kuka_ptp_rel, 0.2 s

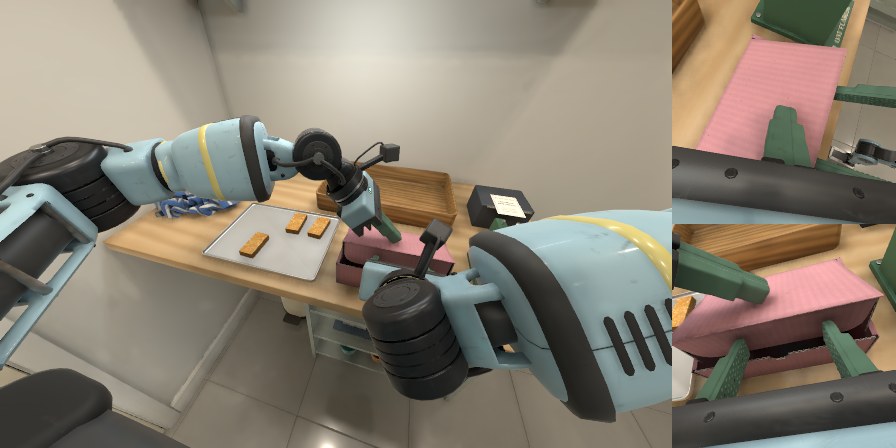R joints 146 10 -113 125 -134 88 122, 505 -9 92, 84 2 -55, 2 -100 0, 75. L joints 130 34 -91 98 -72 51 -19, 559 11 117, 13 -66 -74, -98 -19 0, 0. Torso joints 311. Base. Head 17 39. Camera 225 25 402, 74 22 -63, 29 -96 0

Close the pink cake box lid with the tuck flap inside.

R: PTP_REL {A1 -0.14, A2 0.21, A3 0.43, A4 0.46, A5 0.73, A6 0.03, A7 0.03}
L: PTP_REL {A1 -0.25, A2 0.23, A3 -0.27, A4 0.71, A5 -0.55, A6 -0.50, A7 0.44}
L: GRIP(0.4)
